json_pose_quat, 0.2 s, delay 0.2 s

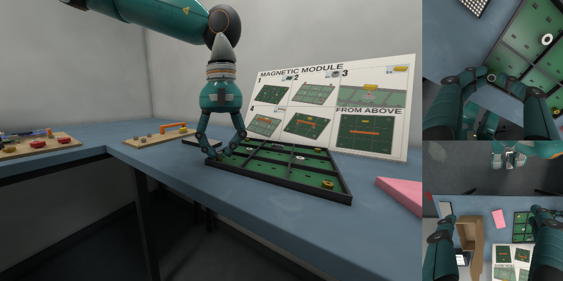R 290 -150 1085, 0 0 -100, 0 100 0, 126, tips 0 -75 146, 12 74 147, -12 74 147. L 442 199 833, 1 0 -100, 51 -86 1, 19, tips 0 19 145, 12 -17 147, -12 -18 146. Base. Head 33 16. Camera 172 50 942, 81 52 -27, 54 -84 0
{"right": {"position": [0.290, -0.150, 1.085], "rotation": [0.001, 0.000, 1.000, 0.000], "gripper": 0.126, "thumb": [0.000, -0.075, 0.146], "index": [0.012, 0.074, 0.147], "middle": [-0.012, 0.074, 0.147]}, "left": {"position": [0.442, 0.199, 0.833], "rotation": [0.002, 0.965, 0.263, 0.004], "gripper": 0.019, "thumb": [0.000, 0.019, 0.145], "index": [0.012, -0.017, 0.147], "middle": [-0.012, -0.018, 0.146]}, "base": [0.000, 0.000, 0.000], "head": [0.569, 0.273]}

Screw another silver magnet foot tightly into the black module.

{"left": {"position": [0.443, 0.200, 0.833], "rotation": [0.001, 0.746, 0.666, 0.002], "thumb": [0.000, 0.018, 0.145], "index": [0.012, -0.017, 0.146]}, "head": [0.566, 0.272]}
